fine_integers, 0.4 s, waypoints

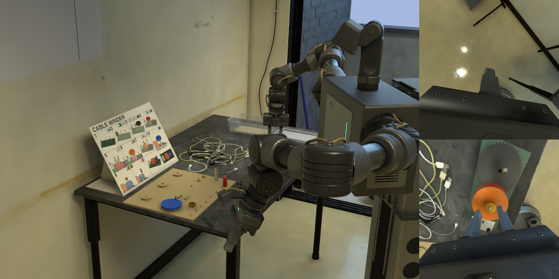R 144 -707 119, 0 -1 -100, -97 24 -1, 35. L 507 290 202, 42 0 -91, 0 -100 0, 0. Base. Camera 699 1454 925, -11 -93 -34, -99 12 0
14405,-70655,11883,19383,-24704,134,3484,50737,29043,20198,-30646,-16,-6736,0,0,0,0

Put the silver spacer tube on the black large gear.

23407,-65694,11918,23942,-19434,2378,2784,50719,29066,20212,-30649,-15,-6738,0,-3,-1,-2
